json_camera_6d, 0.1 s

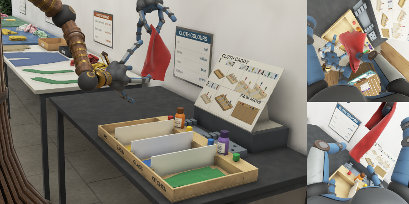R -67 -133 1851, 69 -18 70, 71 37 -60, 100, tips 0 -60 179, 140 0 161, 0 60 179, -140 0 161. L 11 -317 1880, 23 97 -5, 78 -15 60, 0, tips 0 5 175, 138 0 162, 0 -14 178, -138 0 161. Base. Camera 1521, 3 -96 -29
{"right": {"position": [-0.067, -0.133, 1.851], "rotation": [0.153, -0.911, -0.384, 0.708, 0.372, -0.601], "gripper": 0.100, "thumb": [0.000, -0.060, 0.179], "index": [0.140, 0.000, 0.161], "middle": [0.000, 0.060, 0.179], "ring": [-0.140, 0.000, 0.161]}, "left": {"position": [0.011, -0.317, 1.880], "rotation": [-0.577, 0.176, 0.797, 0.785, -0.150, 0.601], "gripper": 0.000, "thumb": [0.000, 0.005, 0.175], "index": [0.138, 0.000, 0.162], "middle": [0.000, -0.014, 0.178], "ring": [-0.138, 0.000, 0.161]}, "base": [0.000, 0.000, 0.000]}

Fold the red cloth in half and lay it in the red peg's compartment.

{"right": {"position": [-0.062, -0.135, 1.861], "rotation": [0.159, -0.906, -0.393, 0.710, 0.382, -0.592], "gripper": 0.100, "thumb": [0.000, -0.059, 0.179], "index": [0.140, 0.000, 0.161], "middle": [0.000, 0.060, 0.179], "ring": [-0.140, 0.000, 0.161]}, "left": {"position": [0.011, -0.317, 1.880], "rotation": [-0.564, 0.177, 0.807, 0.795, -0.148, 0.588], "gripper": 0.000, "thumb": [0.000, -0.003, 0.170], "index": [0.140, 0.000, 0.160], "middle": [0.000, 0.001, 0.169], "ring": [-0.140, 0.000, 0.160]}, "base": [0.000, 0.000, 0.000]}
